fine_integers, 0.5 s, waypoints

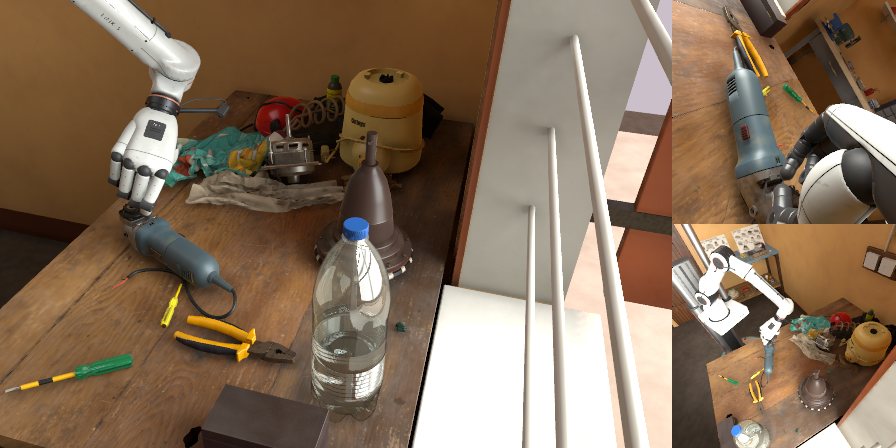R 514 65 832, -30 -6 -95, -10 -99 9, 0, tips 24 52 155, 26 82 157, 9 62 105, -14 57 94, -30 55 85. Base. Camera 711 -999 1511, 14 81 -56, 99 -15 3
51362,6526,83188,30278,-1701,-4651,0,2443,5223,15474,2566,8165,15701,917,6156,10486,-1403,5717,9377,-2997,5523,8455,0,0,0

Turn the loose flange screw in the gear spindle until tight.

51365,6566,82965,30277,-1701,-4655,0,2454,5222,15484,2581,8112,15689,914,6171,10473,-1416,5766,9319,-3022,5579,8402,13,9,0
